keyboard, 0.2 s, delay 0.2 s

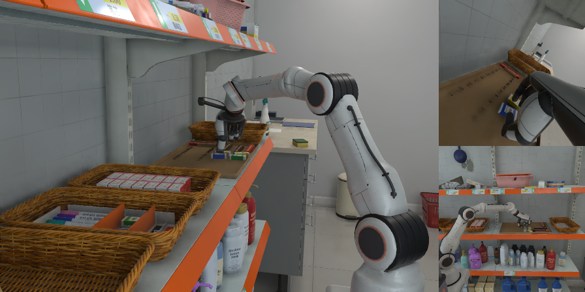R 3 325 1571, -14 98 14, 0 -14 99, 19, tips 24 39 155, 24 95 157, 9 62 106, -14 57 94, -31 56 84. Base. Camera 357, 0 19 98, 100 -1 0

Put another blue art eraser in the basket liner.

> d1 f5 x1
